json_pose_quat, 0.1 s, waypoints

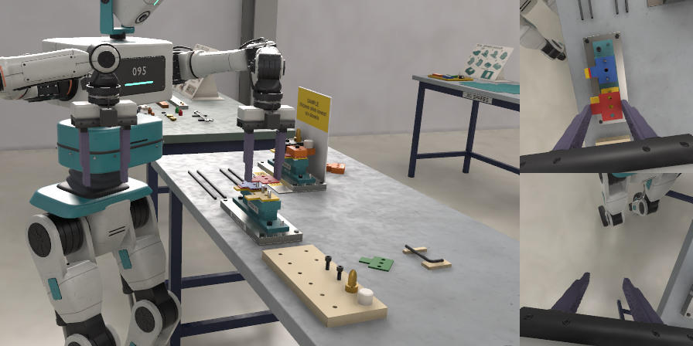R 331 -279 153, 0 0 -100, 45 90 0, 70. L 537 25 137, 0 -1 -100, 55 84 -1, 63. Base. Camera 1310 -1135 546, -54 80 -28, 82 57 5
{"right": {"position": [0.331, -0.279, 0.153], "rotation": [0.000, 0.229, 0.974, -0.001], "gripper": 0.070}, "left": {"position": [0.537, 0.025, 0.137], "rotation": [0.000, -0.285, -0.959, 0.003], "gripper": 0.063}, "base": [0.000, 0.000, 0.000]}

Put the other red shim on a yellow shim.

{"right": {"position": [0.330, -0.280, 0.153], "rotation": [0.002, 0.230, 0.973, 0.001]}, "left": {"position": [0.537, 0.024, 0.137], "rotation": [0.001, -0.284, -0.959, 0.002], "gripper": 0.053}, "base": [0.000, 0.000, 0.013]}
